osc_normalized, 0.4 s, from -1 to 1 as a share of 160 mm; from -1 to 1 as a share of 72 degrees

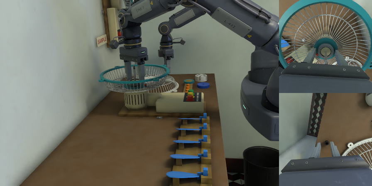R 508 -475 34, 0 0 -100, -35 93 0, 32. L 566 18 125, 0 0 -100, 79 -61 0, 64. Base. Camera 311 1009 407, 23 -92 -31, -97 -21 -8

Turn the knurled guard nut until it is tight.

[0.000, 0.000, 0.000, 0.000, 0.000, 0.000, 0.42, 0.001, -0.001, 0.002, 0.001, 0.001, 0.637, -0.17, 0.000, 0.000, 0.000]
